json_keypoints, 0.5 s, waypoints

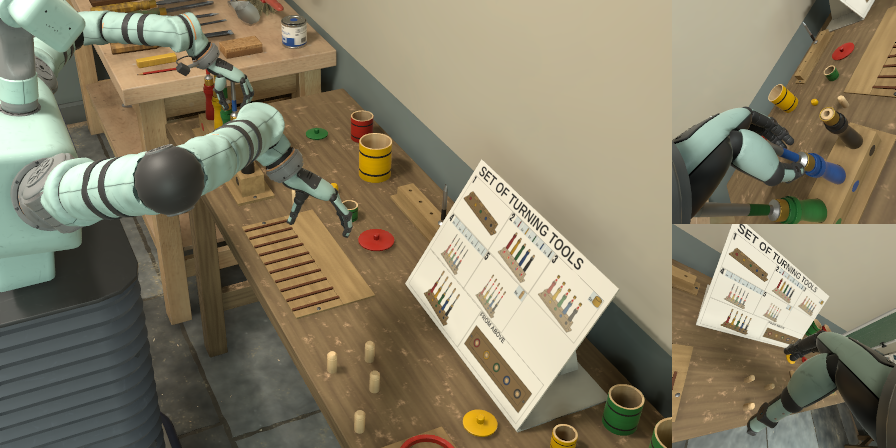R 462 -324 265, 0 0 -100, 78 -63 0, 81, tips 13 -10 103, 18 89 104, 3 90 105. L 506 277 194, 2 -1 -100, -93 36 -2, 25, tips 13 -21 105, 20 -58 105, 5 -58 105. Base. Camera -10 -1464 1146, 33 74 -58, 91 -41 0
{"right": {"points": [462.0, -324.9, 384.7, 422.8, -292.7, 264.8, 501.0, -356.0, 264.5], "thumb": [12.6, -10.4, 103.3], "index": [17.8, 89.0, 104.3], "middle": [3.4, 89.6, 105.3]}, "left": {"points": [503.7, 277.4, 314.3, 485.0, 284.8, 193.8, 526.8, 268.4, 194.7], "thumb": [12.6, -20.6, 104.5], "index": [19.6, -57.9, 105.3], "middle": [5.5, -58.4, 105.3]}, "base": [0.0, 0.0, 0.000]}

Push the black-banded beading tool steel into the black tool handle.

{"right": {"points": [463.2, -323.2, 385.1, 423.9, -291.1, 265.3, 502.0, -354.4, 264.9], "thumb": [12.6, -10.3, 103.3]}, "left": {"points": [504.8, 279.3, 361.4, 485.3, 286.6, 241.1, 527.0, 270.4, 241.7], "thumb": [12.6, -20.7, 104.7], "index": [19.5, -57.8, 105.4], "middle": [5.5, -58.6, 105.2]}}
